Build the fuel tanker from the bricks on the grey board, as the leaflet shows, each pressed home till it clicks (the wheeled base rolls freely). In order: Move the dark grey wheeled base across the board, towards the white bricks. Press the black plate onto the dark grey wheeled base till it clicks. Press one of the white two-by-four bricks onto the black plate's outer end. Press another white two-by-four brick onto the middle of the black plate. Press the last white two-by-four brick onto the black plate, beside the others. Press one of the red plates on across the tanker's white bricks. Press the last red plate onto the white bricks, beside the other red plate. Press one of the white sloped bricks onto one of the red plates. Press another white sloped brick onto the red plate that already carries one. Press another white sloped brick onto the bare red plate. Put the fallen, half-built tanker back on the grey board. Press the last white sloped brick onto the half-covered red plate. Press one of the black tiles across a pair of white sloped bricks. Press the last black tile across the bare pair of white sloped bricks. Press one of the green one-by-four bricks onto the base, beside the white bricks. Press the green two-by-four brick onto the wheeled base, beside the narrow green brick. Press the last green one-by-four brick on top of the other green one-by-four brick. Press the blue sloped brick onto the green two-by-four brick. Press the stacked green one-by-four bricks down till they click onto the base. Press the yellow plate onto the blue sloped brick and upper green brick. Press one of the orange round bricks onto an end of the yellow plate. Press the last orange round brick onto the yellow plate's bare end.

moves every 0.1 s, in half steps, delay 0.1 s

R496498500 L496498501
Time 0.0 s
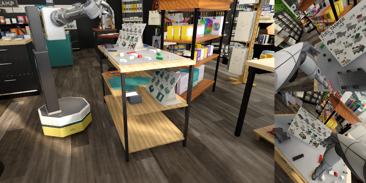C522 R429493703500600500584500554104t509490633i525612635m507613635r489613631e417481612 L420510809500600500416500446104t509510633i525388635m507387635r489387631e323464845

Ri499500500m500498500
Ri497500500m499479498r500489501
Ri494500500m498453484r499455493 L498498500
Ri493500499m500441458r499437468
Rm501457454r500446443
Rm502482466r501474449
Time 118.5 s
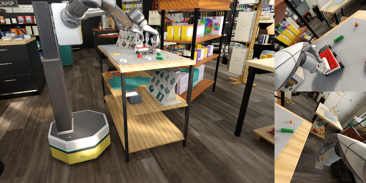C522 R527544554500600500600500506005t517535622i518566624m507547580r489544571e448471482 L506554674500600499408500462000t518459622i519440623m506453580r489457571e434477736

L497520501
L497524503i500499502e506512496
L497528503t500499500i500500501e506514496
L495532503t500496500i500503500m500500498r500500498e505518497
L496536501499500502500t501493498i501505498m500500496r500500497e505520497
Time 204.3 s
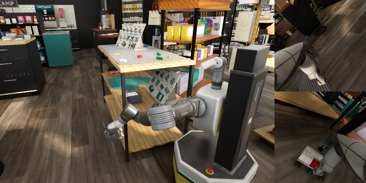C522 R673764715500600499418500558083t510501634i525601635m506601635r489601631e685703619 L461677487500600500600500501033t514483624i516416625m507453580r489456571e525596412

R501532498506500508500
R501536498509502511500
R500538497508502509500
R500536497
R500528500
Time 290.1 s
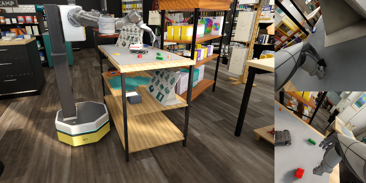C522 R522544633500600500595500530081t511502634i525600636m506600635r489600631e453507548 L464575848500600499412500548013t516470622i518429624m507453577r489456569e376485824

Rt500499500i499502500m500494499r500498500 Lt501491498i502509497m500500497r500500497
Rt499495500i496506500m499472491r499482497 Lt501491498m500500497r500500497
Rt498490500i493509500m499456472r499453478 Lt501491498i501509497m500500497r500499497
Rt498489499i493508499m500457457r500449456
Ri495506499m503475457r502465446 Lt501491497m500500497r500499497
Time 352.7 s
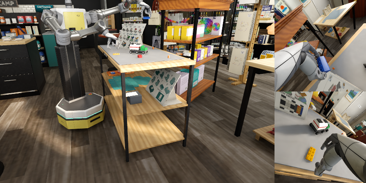C522 R448562668499600499600501508033t514516625i516585626m507547580r489543572e358529609 L527495737500600500400500496038t513485634i516412635m507451568r489453560e464469811

R505520512501488499500 L481544388500464500500t502477496e548530377
R500514503 L480554393500466500500t502477496e534508379
R497504500501498499500 L481556394500466500500t502477496e520482384
L479560398500464500500t502477496e510470382
L480564405500464500500t502477496e502472378
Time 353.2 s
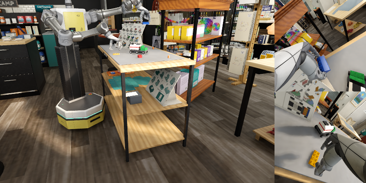C522 R451566673500600500598500519033t514516625i516585626m507547580r489543572e360530611 L523508704499600500408499461038t513485634i516411635m507451568r489453560e475472780

L484574415500466497500t502477496e497488385
L489584430500466497500t502477496e496514394
L490588450499464499500t502477496e497534409
L491586468497464500500t502477496e497546428
L493578483500464500500t502477496e492536437
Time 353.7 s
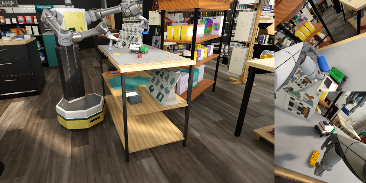C522 R451566673500600500598500519033t514516625i516585626m507547580r489543572e360530611 L520530683500600500426500432038t513485634i516411635m507451568r489453560e475471752

L495568491500466500500t502477496e491526444
L496556496499466499500t502477496
L496546498499466499500t501477496
L496536501500472500500t501477496
L497526500500480500500t501477496
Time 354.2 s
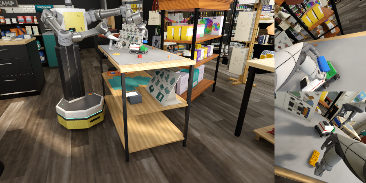C522 R451566673500600500598500519033t514516625i516585626m507547580r489543572e360530611 L519548680500600499452499412038t513485634i516411635m507451568r489453560e473479739

L496512501500488500500t501477496
Lt501477496
Lt501477496
Lt501477496
L499498499t501477496
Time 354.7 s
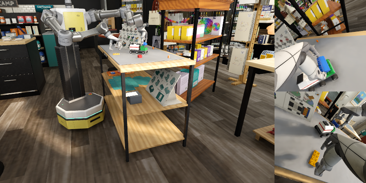C522 R451566673500600500598500519033t514516625i516585626m507547580r489543572e360530611 L519552680500600499462499408038t513485634i516411635m507451568r489453560e473482737

L501504499500502497500t501477496
L501510499502504496500t501477496
L499514499t501477496
L497518500500502500500t501477496
L496516501t501477496
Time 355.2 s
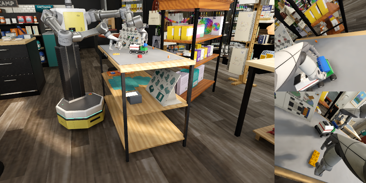C522 R451566673500600500598500519033t514516625i516585626m507547580r489543572e360530611 L520555680501600500460500408038t513485634i516411635m507451568r489453560e473484736

L494510502t501477496
L494504502t501477496
L496502501t500477496
L496502501t500477496
L496502501t500477496
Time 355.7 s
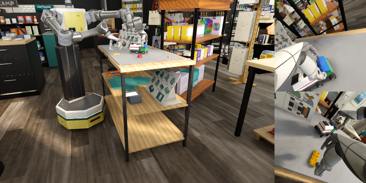C522 R451566673500600500598500519033t514516625i516585626m507547580r489543572e360530611 L519558680501600500459500409038t513485634i516411635m507451568r489453560e473486736

L496502501t500477496i503524496
L497502500t500477496
L497504500t500477496
L496504501t500477496i502523497
L496504501t500477496
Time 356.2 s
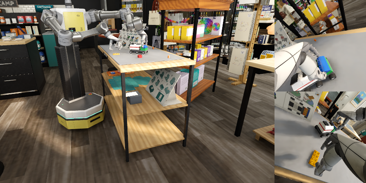C522 R451566673500600500598500519033t514516625i516585626m507547580r489543572e360530611 L519559680501600500459500409038t513485634i517412635m507451568r489453560e473486736

Lt500477496
Lt500477496
Lt500477496
Lt500477496
Lt500484498i501517498
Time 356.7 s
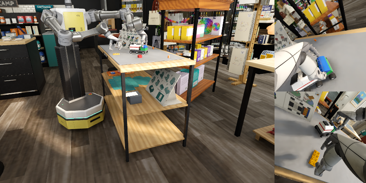C522 R451566673500600500598500519033t514516625i516585626m507547580r489543572e360530611 L519559680501600500459500409038t513485634i517412635m507451568r489453560e473486736

L497500500t500495500i500505500
L497496500t500501500i500499500
hold
L496496501t500501500i501500500
Lt500501500i501500500
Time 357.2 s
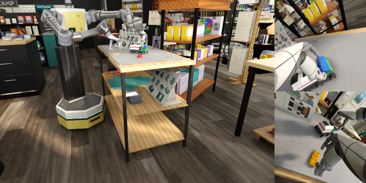C522 R451566673500600500598500519033t514516625i516585626m507547580r489543572e360530611 L519559680501600500459500409041t512487634i516409635m507451568r489453560e473486736

Lt499503500i500497500
L497496500t499505500i500496500m500501504r500502503
Lm500501506r500501505
Lm500500506r500501506
L497492503m500500507r500501506
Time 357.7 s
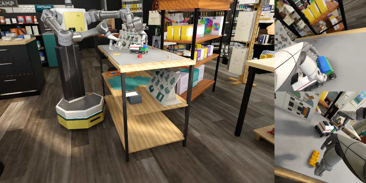C522 R451566673500600500598500519033t514516625i516585626m507547580r489543572e360530611 L519558680501600500459500409046t512491634i517406635m507452571r489455563e473486736

L496474504i499500500m500500506r500501505
L494462505501500501500m500501505r500502504
L494472502m500501503r500501503
L496488501
hold
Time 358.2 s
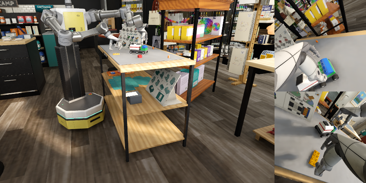C522 R451566673500600500598500519033t514516625i516585626m507547580r489543572e360530611 L519553681500600500459500409047t512493634i516405635m507453580r489456571e473483737

Lt500499500i500502500
Lt500496500i500505500
hold
Li500505500
Lt500497500i500505500
Lt500497500i500505500
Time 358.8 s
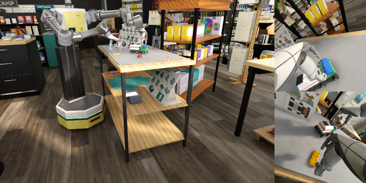C522 R451566673500600500598500519033t514516625i516585626m507547580r489543572e360530611 L519553681500600500459500409041t512489634i516411635m507453580r489456571e473483737

Li500505500
Lt500498500i500505500
Lt500498500i500505500
Lt500498500i500505500
Lt500498500i500505500
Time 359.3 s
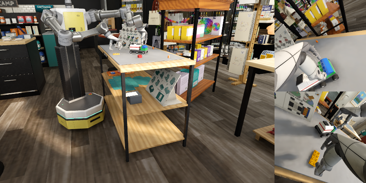C522 R451566673500600500598500519033t514516625i516585626m507547580r489543572e360530611 L519553681500600500459500409033t513486634i516419635m507453580r489456571e473483737

Lt500497500i500505500
Lt501496500i500505500
Lt501496500i500505500
Lt501496500i500505500
Lt501496500i500505500
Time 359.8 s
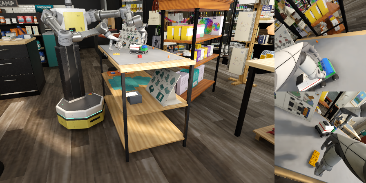C522 R451566673500600500598500519033t514516625i516585626m507547580r489543572e360530611 L519553681500600500459500409025t513481634i516426636m507453580r489456571e473483737

Lt501495500i500505500
Lt501495500i500506500
Lt501495500i500506500
Lt501496500i501506500
Lt501496500i501506500
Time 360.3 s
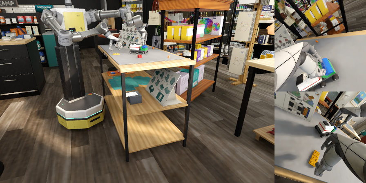C522 R451566673500600500598500519033t514516625i516585626m507547580r489543572e360530611 L519553681500600500459500409014t515474634i517434636m507453580r489456571e473483737

Lt501496500i501506500
Lt500496500i500506500
Lt501496500i501506500
Lt501495500i501505499
Lt501495500
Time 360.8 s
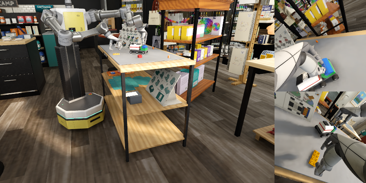C522 R451566673500600500598500519033t514516625i516585626m507547580r489543572e360530611 L519553681500600500459500409005t515469634i518442636m507453580r489456571e473483737

Lt501495500
Lt501496500
Lt501496500
Lt501496500
Lt501496500
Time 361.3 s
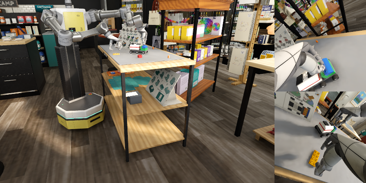C522 R451566673500600500598500519033t514516625i516585626m507547580r489543572e360530611 L519553681500600500459500409000t516462634i519445635m507453580r489456571e473483737

Lt501496500
Lt501496500
Lt501496500i499498500
Lt501495500
Lt501492497i501508497m500500499r500500499
Lt502482492i504520492m500500497r500500497
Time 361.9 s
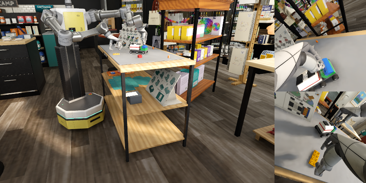C522 R451566673500600500598500519033t514516625i516585626m507547580r489543572e360530611 L519553681500600500459500409000t517457635i518442635m507453580r489456571e473483737

Lt502483492i504520492m500500496
L499504501t501491497i502510497r500500497
L499508501t500499499i500502499m500500497r500500497e497504484
L497514500m500500497r500500497
L494518500t502492497i502509497m500500497r500499497
